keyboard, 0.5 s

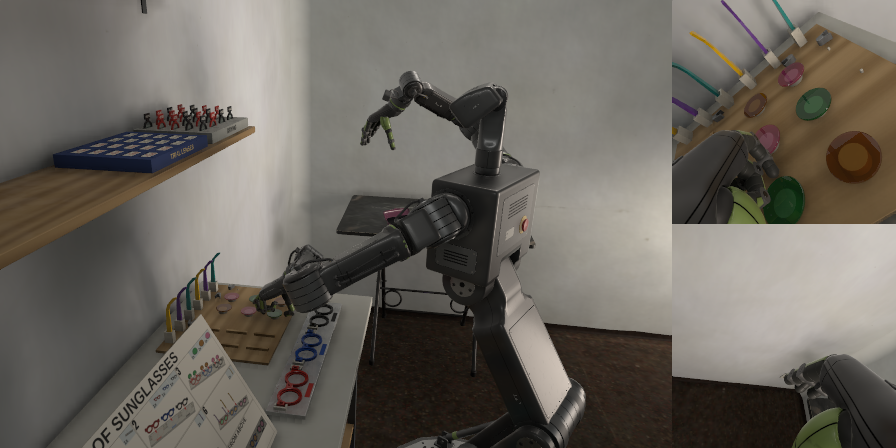R 142 330 1679, 0 100 0, -77 0 64, 96, tips 15 -12 123, 21 106 124, 4 106 125, -13 107 122, -28 104 102. L -168 767 1319, 0 100 -1, 99 0 -17, 34, tips 15 -13 109, 15 -81 110, 6 -44 74, -10 -40 66, -22 -39 60. Base. Camera 782, 0 34 94, 100 -1 0

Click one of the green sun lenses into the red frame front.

L> x13 thumb 2 -7 -3 index 2 9 -3
